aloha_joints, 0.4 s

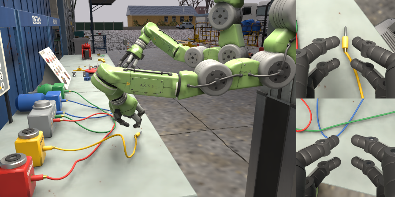R joints 51 -16 89 46 77 -120 77, 495 -478 200, 62 16 -77, 25 -97 0, 16, tips 18 -16 147, 18 16 147, -18 16 147, -18 -16 147. L joints -11 19 51 26 95 -141 42, 515 -42 86, -36 -55 -76, -84 55 0, 16, tips 18 16 147, 18 -16 147, -18 -16 147, -18 16 146. Torso joints 733. Base. Camera 642 827 427, -20 -94 -28, -98 21 -1
[-0.191, 0.333, 0.897, 0.458, 1.652, -2.464, 0.735, 0.13, 0.018, 0.016, 0.147, 0.018, -0.016, 0.147, -0.018, -0.016, 0.147, -0.018, 0.016, 0.146, 0.895, -0.284, 1.545, 0.804, 1.351, -2.102, 1.344, 0.12, 0.018, -0.016, 0.147, 0.018, 0.016, 0.147, -0.018, 0.016, 0.147, -0.018, -0.016, 0.147, 0.733, 0.000, 0.000, 0.000]

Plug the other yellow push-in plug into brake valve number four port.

[-0.243, 0.296, 0.780, 0.544, 1.537, -2.295, 0.619, 0.13, 0.018, 0.016, 0.147, 0.018, -0.016, 0.147, -0.018, -0.016, 0.146, -0.018, 0.016, 0.146, 0.893, -0.287, 1.546, 0.807, 1.349, -2.101, 1.345, 0.13, 0.018, -0.016, 0.147, 0.018, 0.016, 0.147, -0.018, 0.016, 0.147, -0.018, -0.016, 0.147, 0.733, 0.000, 0.000, 0.000]
